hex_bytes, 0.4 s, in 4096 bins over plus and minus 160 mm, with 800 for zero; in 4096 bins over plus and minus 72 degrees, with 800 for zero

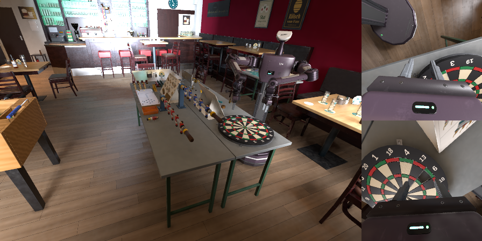R 522 681 1478, 0 100 -1, 32 1 95, 67. L 856 731 1531, 0 100 0, -4 0 -100, 43. Base. Camera 852, 1 50 87, 100 -2 0

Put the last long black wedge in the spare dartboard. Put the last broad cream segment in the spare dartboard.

B26BB559C7FA80343F6456D07487FC80680BB84A8D800800800
